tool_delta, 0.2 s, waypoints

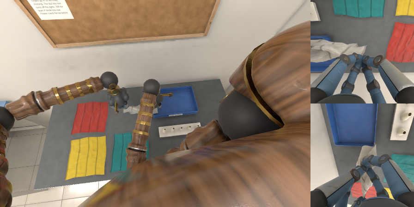R -20 811 397, -2 98 20, -64 15 -76, 0, tips 0 11 173, 14 -1 172, 0 30 176, -14 0 171. L -215 811 378, 0 100 1, -63 1 -77, 0, tips 0 9 179, 11 1 179, 1 -10 181, -8 -1 183. Base. Head -28 64. Camera 1861, 0 90 43, 100 0 0

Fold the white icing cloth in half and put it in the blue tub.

R491530503500500500500t500509494i487501492m500480490r510499494 L491531505499500500500t500478485i469499479m499534476r539501474 B500500500
